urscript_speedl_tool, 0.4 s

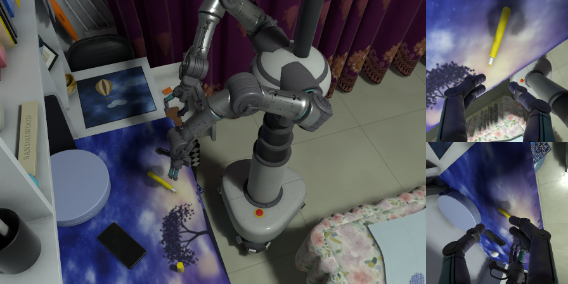R -118 943 789, -42 88 -23, 90 43 -3, 29, tips 0 -20 96, 8 20 97, -8 20 97. L -103 1032 621, -11 99 3, 40 1 92, 28, tips 0 20 96, 8 -19 97, -8 -19 97. Camera 1896, 1 81 58, 100 -1 0

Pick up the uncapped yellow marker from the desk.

speedl(in_tool([-0.020, -0.019, 0.021, 0.12, -0.27, -0.66]), a=5) # right
rq_move(165) # right
set_thumb([0.000, 0.000, 0.000]) # right
set_index([0.000, 0.000, 0.000]) # right
set_middle([0.000, 0.000, 0.000]) # right
speedl(in_tool([0.069, -0.010, 0.054, -0.01, 0.05, 0.39]), a=5) # left
rq_move(168) # left
set_thumb([0.000, 0.000, 0.000]) # left
set_index([0.000, 0.000, 0.000]) # left
set_middle([0.000, 0.000, 0.000]) # left
